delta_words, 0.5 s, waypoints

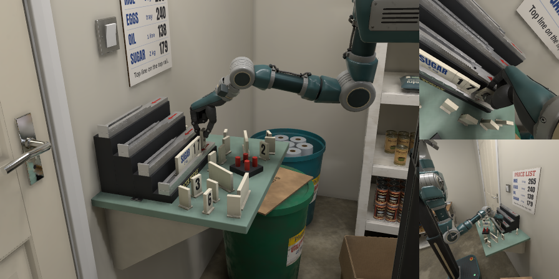R -39 442 1154, -8 100 3, -93 -9 36, 0, tips 15 35 124, 17 54 125, 7 45 63, -10 42 56, -22 41 51. Base. Camera 1331, -1 37 93, 100 4 0

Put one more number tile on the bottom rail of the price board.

R left 14 down 12 near 32 tipnear 1 cw 3t501511496i502489496m500499500r500500500l500500500 B500500500
